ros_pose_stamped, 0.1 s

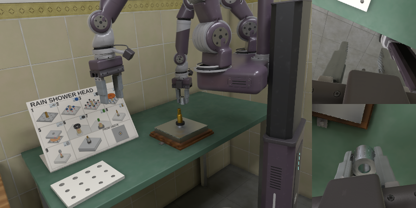R 352 -56 122, 1 0 -100, 98 19 1, 34. L 261 492 311, 0 -1 -100, -1 -100 1, 52. Base. Camera -315 974 510, 61 -73 -31, -79 -61 -10
right_pose: {position: {x: 0.3523, y: -0.0563, z: 0.1224}, orientation: {x: 0.636, y: 0.772, z: 0.004, w: 0.005}}
right_gripper: {position: 0.0342}
left_pose: {position: {x: 0.2611, y: 0.4921, z: 0.3112}, orientation: {x: 1.000, y: -0.004, z: 0.000, w: 0.005}}
left_gripper: {position: 0.0523}
base: {forward: 0.0000, left: 0.0000, turn_left: 0.000}

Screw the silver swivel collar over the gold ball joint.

right_pose: {position: {x: 0.3280, y: -0.0066, z: 0.1438}, orientation: {x: 0.557, y: 0.831, z: 0.005, w: 0.001}}
right_gripper: {position: 0.0000}
left_pose: {position: {x: 0.2613, y: 0.4924, z: 0.3111}, orientation: {x: 1.000, y: -0.004, z: 0.000, w: 0.005}}
base: {forward: 0.0001, left: 0.0000, turn_left: 0.000}
